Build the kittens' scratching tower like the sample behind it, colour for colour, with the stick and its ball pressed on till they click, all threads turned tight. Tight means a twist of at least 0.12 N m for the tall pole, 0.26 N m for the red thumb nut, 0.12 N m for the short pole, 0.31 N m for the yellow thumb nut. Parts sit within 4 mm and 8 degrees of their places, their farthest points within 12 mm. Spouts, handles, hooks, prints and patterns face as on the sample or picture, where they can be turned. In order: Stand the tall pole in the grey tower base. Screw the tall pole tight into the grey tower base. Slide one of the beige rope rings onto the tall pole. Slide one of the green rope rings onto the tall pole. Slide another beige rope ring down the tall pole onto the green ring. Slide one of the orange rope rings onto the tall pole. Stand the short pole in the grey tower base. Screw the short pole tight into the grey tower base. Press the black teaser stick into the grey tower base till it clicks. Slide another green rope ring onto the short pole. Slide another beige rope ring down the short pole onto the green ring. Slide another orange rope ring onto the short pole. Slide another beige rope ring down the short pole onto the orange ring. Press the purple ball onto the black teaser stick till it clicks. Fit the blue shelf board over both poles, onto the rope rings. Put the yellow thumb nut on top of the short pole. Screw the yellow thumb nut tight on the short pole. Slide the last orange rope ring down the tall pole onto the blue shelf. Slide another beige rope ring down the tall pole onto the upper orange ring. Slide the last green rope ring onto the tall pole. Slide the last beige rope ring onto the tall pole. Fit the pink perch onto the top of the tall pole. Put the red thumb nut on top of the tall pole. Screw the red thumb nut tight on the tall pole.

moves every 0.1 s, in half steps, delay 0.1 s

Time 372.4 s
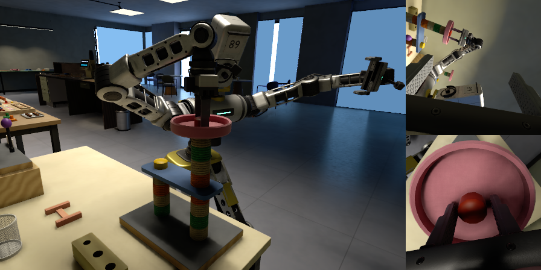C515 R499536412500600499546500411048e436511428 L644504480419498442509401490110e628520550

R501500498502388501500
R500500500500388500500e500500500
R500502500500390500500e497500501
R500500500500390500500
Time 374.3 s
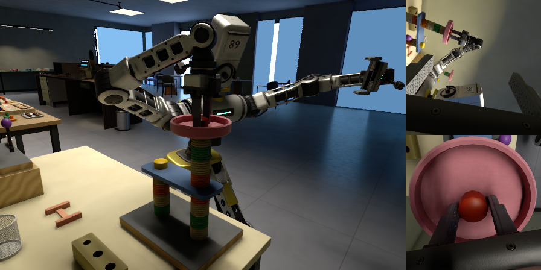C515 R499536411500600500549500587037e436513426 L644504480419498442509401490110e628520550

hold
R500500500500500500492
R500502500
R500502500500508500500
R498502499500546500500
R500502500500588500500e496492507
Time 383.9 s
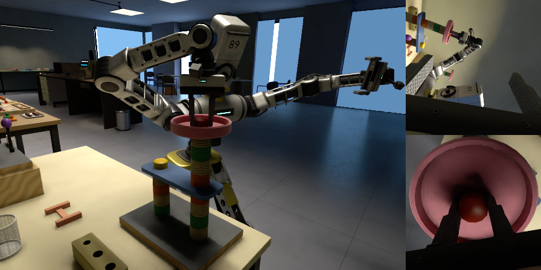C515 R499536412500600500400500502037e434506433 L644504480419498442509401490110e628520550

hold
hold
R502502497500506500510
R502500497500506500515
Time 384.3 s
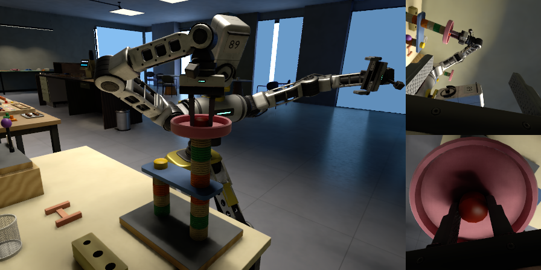C515 R499536412500600500400500507037e434505433 L644504480419498442509401490110e628520550

R502498497
R502496501
R500486500
R498474499
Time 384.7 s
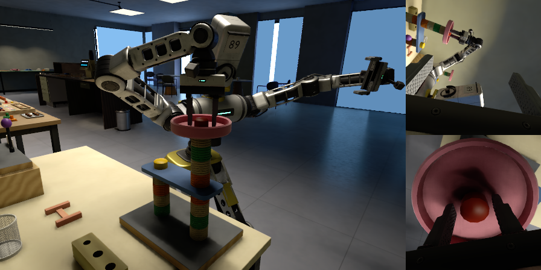C515 R499535411500600500400500509052e435505433 L644504480419498442509401490110e628520549

R494460491
R486452477
R467464451
R450484426
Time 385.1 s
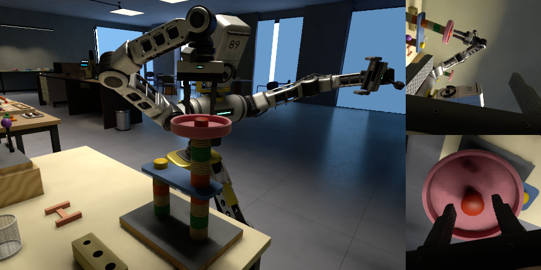C515 R497527408500600500400500509052e437502434 L644504480419498442509401490110e628520549

R440498412e496508495
R439502409e501500498
R441500410e509498496
R442500412e520498491
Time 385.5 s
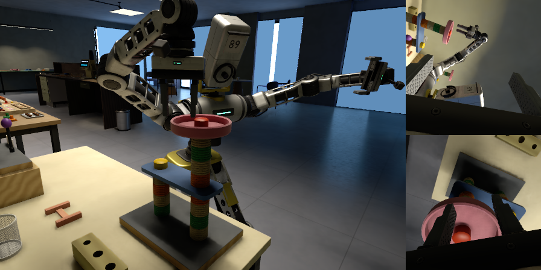C515 R483526387500600501400500509052e437504432 L644504480419498442509401490110e628520550

R449500423e524498489
R459500438e526498488
R473500457
R484500473
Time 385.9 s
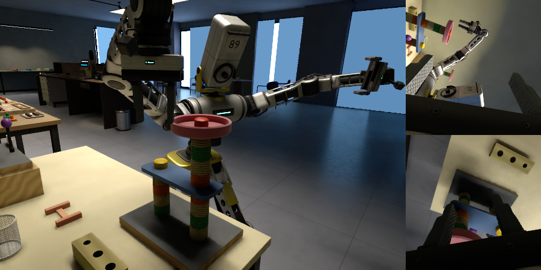C515 R474526374500600501400500509052e443503430 L644504480419498442509401490110e628520550

R493500489497500501500
R498500496
hold
hold
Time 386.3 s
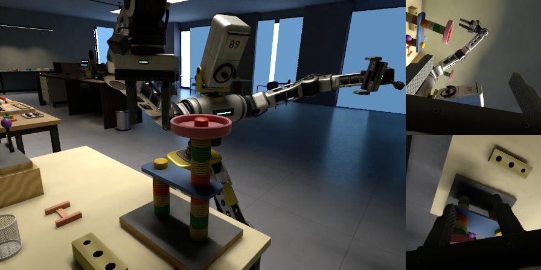C515 R473526372500600500400500509052e443503429 L644504480419498442509401490110e628520550

hold
hold
hold
hold
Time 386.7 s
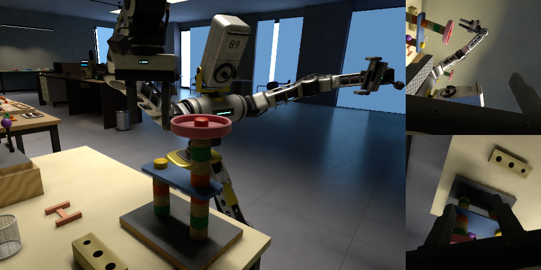C515 R473526372500600500400500509052e443503429 L644504480419498442509401490110e628520550

hold
hold
hold
hold
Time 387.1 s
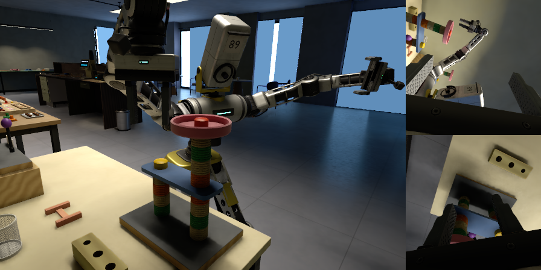C515 R473526372500600500400500509052e443503429 L644504480419498442509401490110e628520550

done
